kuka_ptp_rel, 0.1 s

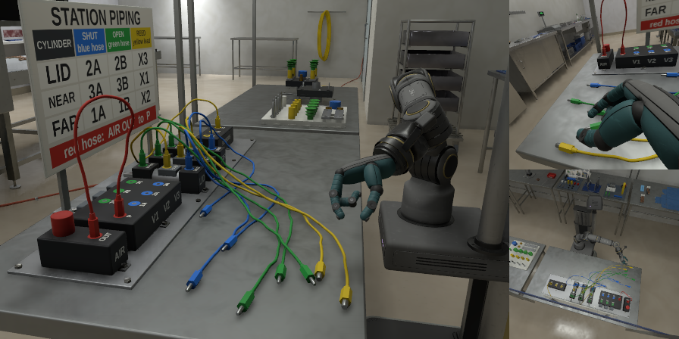R joints -49 33 43 73 -79 48 142, 275 604 95, 3 82 -58, 100 -7 -5, 11, tips 13 23 104, 13 56 105, 5 37 62. Torso joints 349. Base. Camera 295 1216 357, 19 -93 -31, -98 -20 0

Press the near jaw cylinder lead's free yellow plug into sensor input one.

PTP_REL {A1 -0.25, A2 0.23, A3 -0.77, A4 1.20, A5 -1.26, A6 -0.73, A7 1.92}
